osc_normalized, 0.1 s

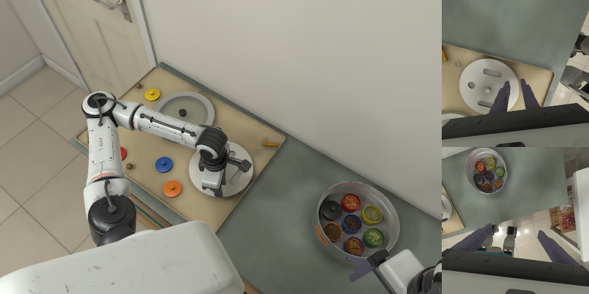R 416 -144 1155, 0 0 -100, 0 -100 0, 128. L 330 320 873, 4 -1 -100, -66 -75 -2, 30. Base. Camera 155 -80 1808, 22 48 -85, 89 -46 -3

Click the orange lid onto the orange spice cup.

[0.000, 0.000, 0.000, 0.000, 0.000, 0.000, -1.00, -0.114, 0.087, -0.029, -0.005, 0.002, -0.062, 0.53, 0.000, 0.000, 0.000]
